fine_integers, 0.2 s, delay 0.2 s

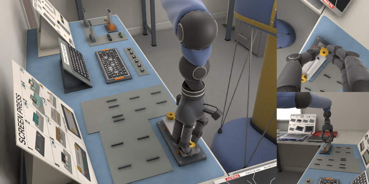R 786 302 58, 0 0 -100, 96 29 0, 18, tips 0 -20 176, 15 21 177, -15 20 177. Camera 1212 802 703, -38 -73 -57, -86 50 -7
78626,30179,5778,-18678,-25240,13,1796,0,-2026,17559,1517,2068,17691,-1517,1971,17698

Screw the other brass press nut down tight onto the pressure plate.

78618,30338,5763,-23287,-21060,35,308,0,-361,16869,1517,677,17195,-1517,773,17293
